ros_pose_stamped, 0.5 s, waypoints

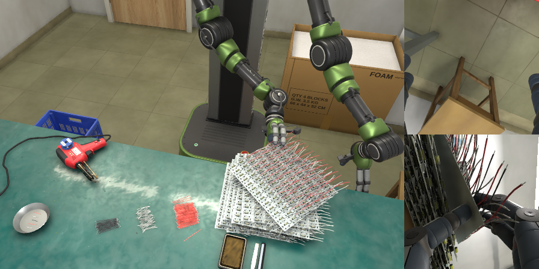R 587 258 816, 92 12 37, -37 -5 93, 1, tips 0 -7 143, 12 10 147, -12 11 147. L 490 539 620, 4 3 -100, -94 -34 -5, 126, tips 0 75 145, 12 -74 147, -12 -74 147. Camera 1297 203 1537, -68 -18 -71, -26 97 0
right_pose: {position: {x: 0.5867, y: 0.2578, z: 0.8160}, orientation: {x: 0.370, y: 0.421, z: 0.621, w: 0.548}}
right_gripper: {position: 0.0009}
right_thumb: {thumb_x: 0.0000, thumb_y: -0.0075, thumb_z: 0.1431}
right_index: {index_x: 0.0115, index_y: 0.0105, index_z: 0.1466}
right_middle: {middle_x: -0.0115, middle_y: 0.0106, middle_z: 0.1465}
left_pose: {position: {x: 0.4900, y: 0.5392, z: 0.6203}, orientation: {x: -0.817, y: 0.576, z: -0.009, w: 0.024}}
left_gripper: {position: 0.1261}
left_thumb: {thumb_x: 0.0000, thumb_y: 0.0752, thumb_z: 0.1454}
left_index: {index_x: 0.0115, index_y: -0.0741, index_z: 0.1465}
left_middle: {middle_x: -0.0115, middle_y: -0.0741, middle_z: 0.1465}

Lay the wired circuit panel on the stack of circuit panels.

right_pose: {position: {x: 0.5901, y: 0.2585, z: 0.7986}, orientation: {x: 0.410, y: 0.468, z: 0.587, w: 0.519}}
right_gripper: {position: 0.0000}
right_thumb: {thumb_x: 0.0000, thumb_y: 0.0083, thumb_z: 0.1364}
right_index: {index_x: 0.0115, index_y: -0.0126, index_z: 0.1338}
right_middle: {middle_x: -0.0115, middle_y: -0.0130, middle_z: 0.1329}
left_pose: {position: {x: 0.4897, y: 0.5393, z: 0.6203}, orientation: {x: -0.817, y: 0.576, z: -0.009, w: 0.024}}
